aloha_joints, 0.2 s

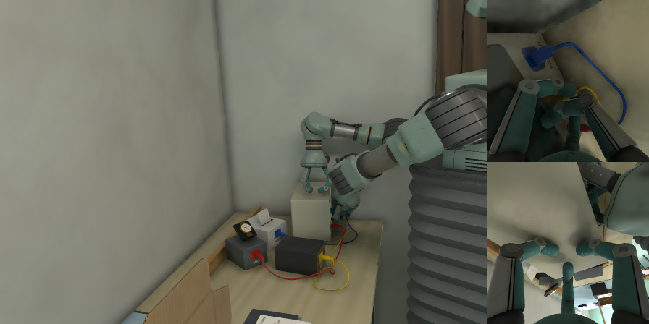R joints 66 1 -44 49 99 -127 -77, 605 -33 153, -10 20 -97, -90 39 18, 29, tips 0 -23 132, 19 11 133, -19 11 133. L joints 59 -8 -84 62 62 -94 139, 563 -105 34, 41 4 -91, -72 -60 -35, 18, tips 0 -28 100, 8 8 126, -10 8 126. Torso joints 431. Base. Camera -282 1076 625, 73 -65 -24, -68 -73 -8
[1.027, -0.142, -1.469, 1.078, 1.089, -1.646, 2.429, 0.13, 0.000, -0.028, 0.100, 0.008, 0.008, 0.126, -0.010, 0.008, 0.126, 1.148, 0.025, -0.765, 0.851, 1.729, -2.212, -1.342, 0.20, 0.000, -0.023, 0.132, 0.019, 0.011, 0.133, -0.019, 0.011, 0.133, 0.431, 0.000, 0.000, 0.000]

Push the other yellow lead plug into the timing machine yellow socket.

[1.036, -0.136, -1.463, 1.043, 1.083, -1.625, 2.394, 0.02, 0.000, -0.023, 0.103, 0.004, 0.002, 0.127, -0.007, 0.003, 0.127, 1.129, 0.023, -0.763, 0.811, 1.724, -2.200, -1.360, 0.23, 0.000, -0.027, 0.139, 0.019, 0.011, 0.133, -0.019, 0.011, 0.133, 0.430, 0.000, 0.000, 0.000]
